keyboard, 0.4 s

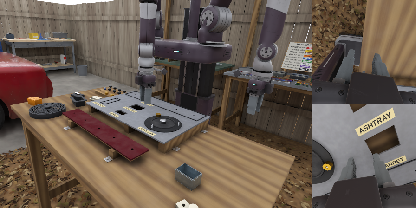R -36 309 883, 0 100 0, -50 0 87, 38. L 400 279 736, 0 100 0, -73 0 -69, 38. Base. Camera 413, 2 35 94, 100 -5 0

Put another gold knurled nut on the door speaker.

R> a48 f4 w59 q16
